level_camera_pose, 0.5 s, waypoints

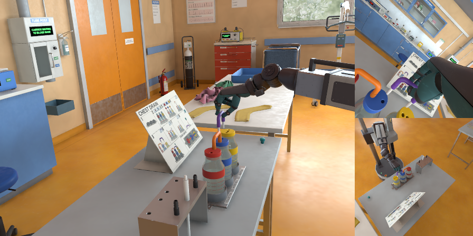R 147 342 1120, -36 92 14, -85 -39 34, 9, tips 16 40 122, 21 64 123, 3 63 125, -8 32 79, -18 32 70. Base. Camera 1374, -2 30 95, 100 6 0
R537585530464592514415461534009t500500500i500500500m500500500r500500500l500500500 B500500500

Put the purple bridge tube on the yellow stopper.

R540587530465593513414463534000t500510496i500496499m500495498
